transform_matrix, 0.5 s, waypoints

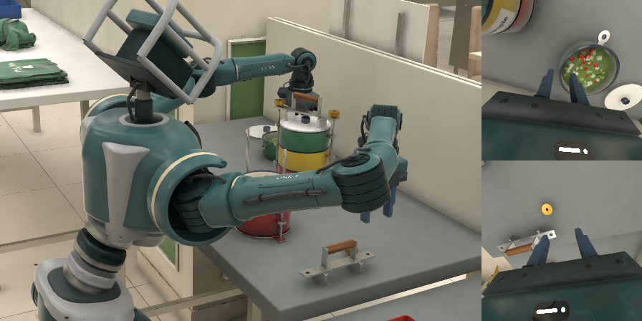R 454 -251 928, 2 -1 -100, 100 1 2, 50. L 622 317 915, 0 1 -100, -14 99 1, 30. Base. Camera -504 -1372 1584, 45 82 -35, 88 -48 3
right matrix: -0.014 1.000 0.018 0.454 1.000 0.014 -0.006 -0.251 -0.006 0.018 -1.000 0.928; gripper: 0.050
left matrix: -0.991 -0.137 0.002 0.622 -0.137 0.991 0.006 0.317 -0.003 0.006 -1.000 0.915; gripper: 0.030
base: 0.000 0.000 0.000

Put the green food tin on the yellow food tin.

left matrix: -0.991 -0.130 -0.002 0.623 -0.130 0.991 0.001 0.316 0.002 0.001 -1.000 0.873
